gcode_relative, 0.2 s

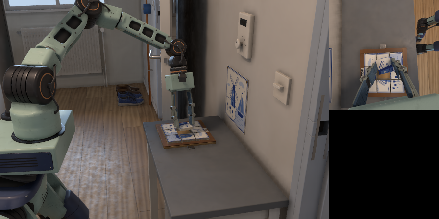R 491 284 81, 8 -28 -96, -94 -33 1, 50. Base. Camera 348 -938 631, 5 92 -38, 100 -6 -2

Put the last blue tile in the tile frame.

G91 G1 X2.7 Y22.8 Z-11.2 A0.1 B-0.1 C-7.7 S41.2
